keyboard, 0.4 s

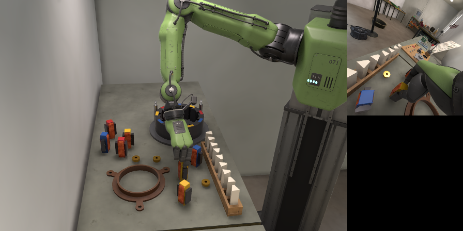R 42 647 823, 0 100 0, 30 0 -96, 5, tips 15 34 124, 15 64 125, 7 44 67, -10 41 59. Base. Camera 725, 1 50 86, 100 -2 0

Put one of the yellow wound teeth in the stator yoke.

> r36 s1 x5 middle 0 0 -2 ring 0 1 -2
